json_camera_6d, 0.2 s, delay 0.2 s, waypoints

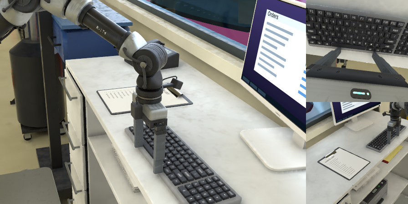R -14 145 1037, -3 91 41, 39 39 -83, 128. Camera 580, 3 -91 -41
{"arm": {"position": [-0.014, 0.145, 1.037], "rotation": [0.920, -0.139, 0.367, 0.392, 0.388, -0.834], "gripper": 0.128}}

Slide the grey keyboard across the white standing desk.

{"arm": {"position": [-0.012, 0.149, 1.033], "rotation": [0.931, -0.117, 0.346, 0.363, 0.393, -0.845], "gripper": 0.128}}
